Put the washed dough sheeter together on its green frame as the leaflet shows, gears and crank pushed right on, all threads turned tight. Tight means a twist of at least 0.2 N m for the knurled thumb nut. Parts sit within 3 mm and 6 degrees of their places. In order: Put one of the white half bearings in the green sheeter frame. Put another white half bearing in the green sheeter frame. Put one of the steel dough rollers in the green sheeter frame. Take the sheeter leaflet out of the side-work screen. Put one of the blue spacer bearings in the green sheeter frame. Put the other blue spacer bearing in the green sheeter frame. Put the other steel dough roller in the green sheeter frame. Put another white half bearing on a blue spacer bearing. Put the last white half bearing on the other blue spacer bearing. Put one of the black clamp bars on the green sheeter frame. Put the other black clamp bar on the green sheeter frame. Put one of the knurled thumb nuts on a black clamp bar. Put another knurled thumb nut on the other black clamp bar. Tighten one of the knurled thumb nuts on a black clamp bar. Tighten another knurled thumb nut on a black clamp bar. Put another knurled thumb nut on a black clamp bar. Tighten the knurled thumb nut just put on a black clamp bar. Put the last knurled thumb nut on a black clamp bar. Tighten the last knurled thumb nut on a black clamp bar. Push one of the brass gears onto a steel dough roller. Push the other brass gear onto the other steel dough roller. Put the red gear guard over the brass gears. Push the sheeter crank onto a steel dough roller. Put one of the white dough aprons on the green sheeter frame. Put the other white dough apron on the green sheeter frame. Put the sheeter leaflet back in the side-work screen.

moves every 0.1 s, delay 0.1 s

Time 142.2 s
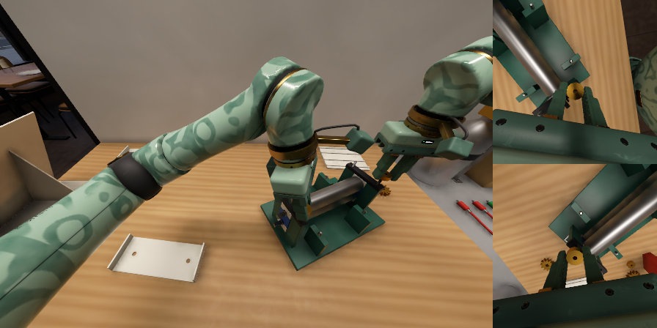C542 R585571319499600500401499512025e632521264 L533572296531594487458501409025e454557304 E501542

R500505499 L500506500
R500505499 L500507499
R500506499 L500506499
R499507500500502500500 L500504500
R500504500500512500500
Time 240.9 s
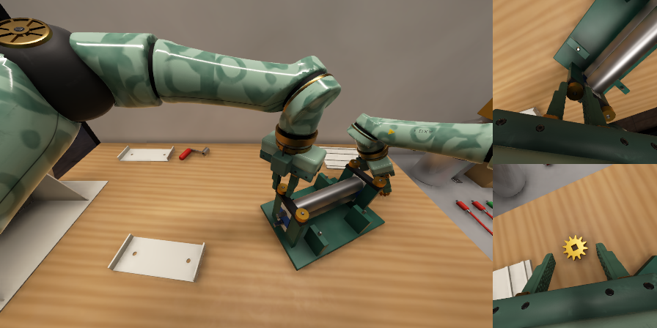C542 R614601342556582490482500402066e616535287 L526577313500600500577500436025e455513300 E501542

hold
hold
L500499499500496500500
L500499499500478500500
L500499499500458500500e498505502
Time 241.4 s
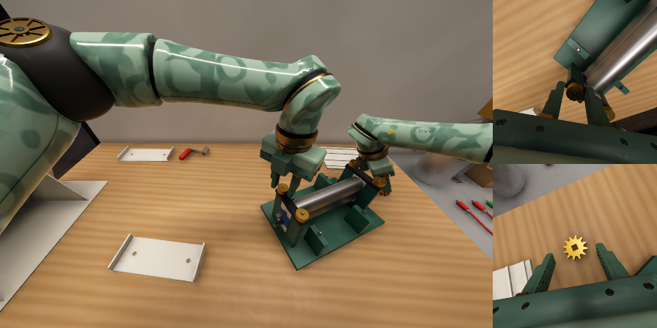C542 R614601342556582490482500402066e616535287 L526577313500600499578500437033e455513300 E501542

L499500499500445500500
L499500500500441501500
L500500500500440501500
L500499499500439501500
L500499499500439500500
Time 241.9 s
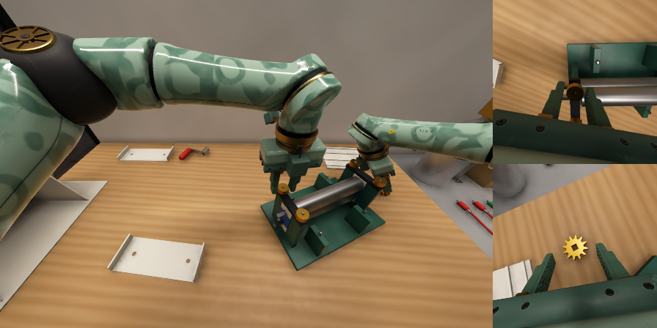C542 R614601342556582490482500402066e616535287 L526577313500600499596500527033e455515300 E501542

L500499499500439500500e498508503
L500500499500439500500
L500500499500439501500
L500500499500439501500
L500500499500439501500
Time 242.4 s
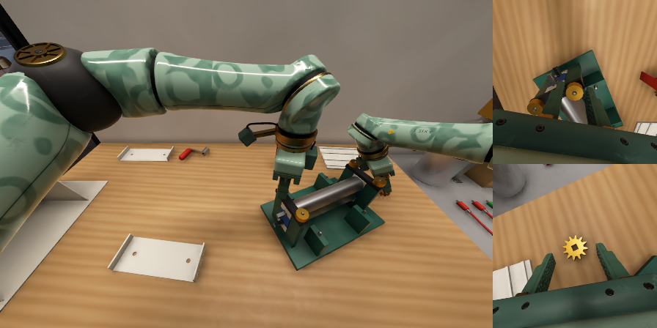C542 R614601342556582490482500402066e616535287 L526577313500600499517501598033e454518301 E501542

L499500500500439501500
L499499500500439501500
L500499499501439500500
L500499499501440500500e499510503
L500500499500443501500
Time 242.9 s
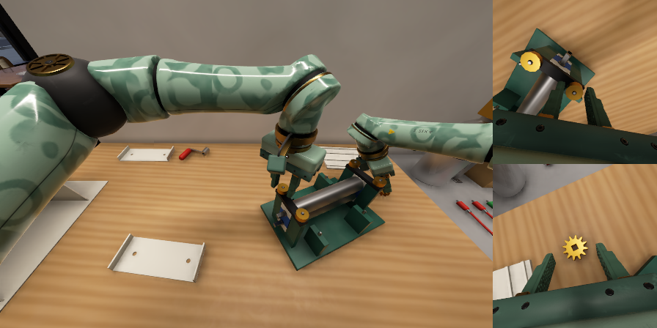C542 R614601342556582490482500402066e616535287 L526577313500600500419501558033e454521302 E501542

L500500500500449501483
L500499499500468500500
L500499499500488500500
hold
L500499499500504500500
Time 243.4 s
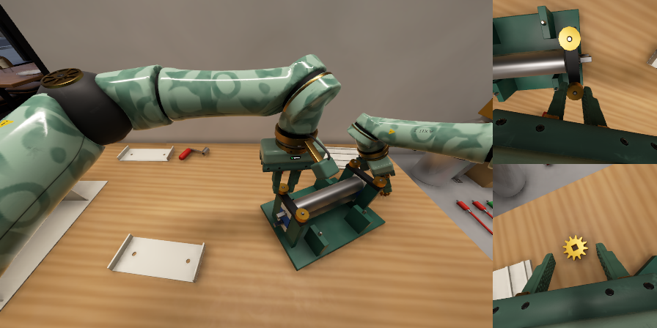C542 R614601342556582490482500402066e616535287 L526577313500600500400500491024e454524303 E501542

L500499499500522500490
L500499499500542500500
L500499499500554499500
L500499499500559499500
L500499499500561499500
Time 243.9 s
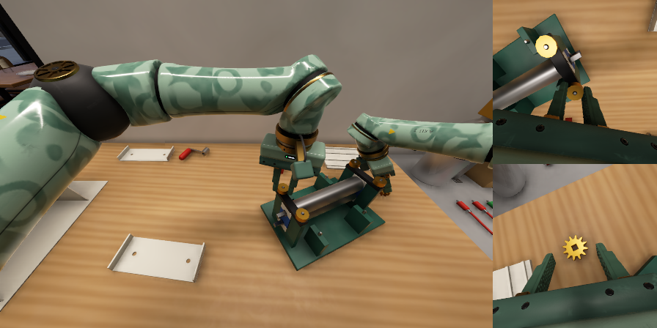C542 R614601342556582490482500402066e616535287 L526577313500600500409500542023e454522302 E501542

L500499499500561499500
L499499499500561499500
L499499500500561499500
L499499500500561499500
L500499500500561499500
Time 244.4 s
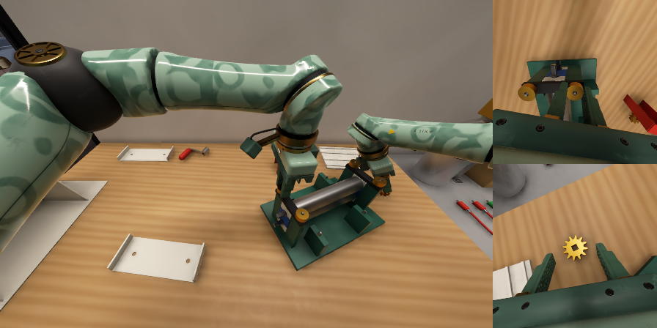C542 R614601342556582490482500402066e616535287 L526577313500600500487500599023e455517301 E501542

L500499500500561499500
L500499500500561499500
L499499500500561500500
L499499500500561500500e501500500
L500499500500561499500
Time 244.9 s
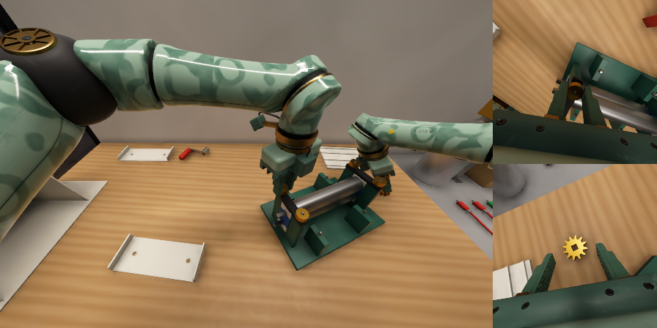C542 R614601342556582490482500402066e616535287 L526577313500600500589500545023e455515300 E501542

L500499500500560499500
L500499500500558499500
L500499500501551499500
L500499500501532499500
hold
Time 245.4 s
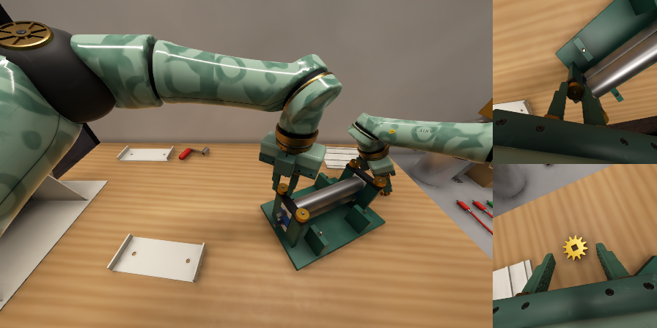C542 R614601342556582490482500402066e616534287 L526577313500600500583500445023e455514300 E501542

L500499500500502500500
hold
hold
L500499500500500500510
hold
hold
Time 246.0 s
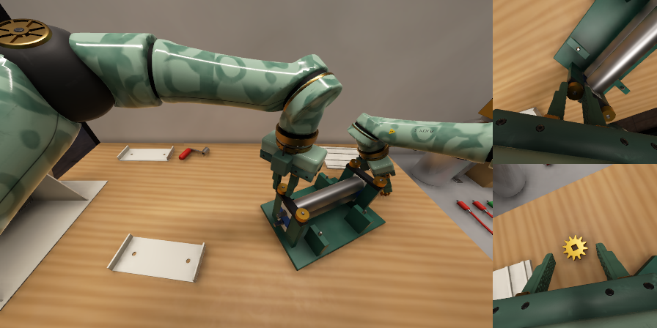C542 R614601342556582490482500402066e616534287 L526576313500600500577500436033e455513300 E501542

hold
L500499499500496500500
L500499499500478500500
L500499499500458500500
L499500499500446500500
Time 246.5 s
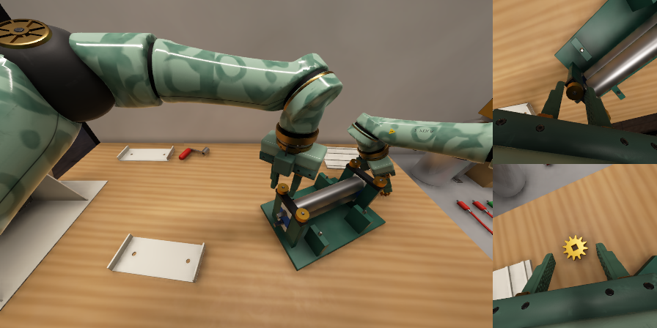C542 R614601342556582490482500402066e616534287 L526576313500600500589500454033e455513300 E501542

L499500499500441500500
L500500500500439501500
L500500500500439501500
L500499499500439500500
L500499499500439500500e499508503
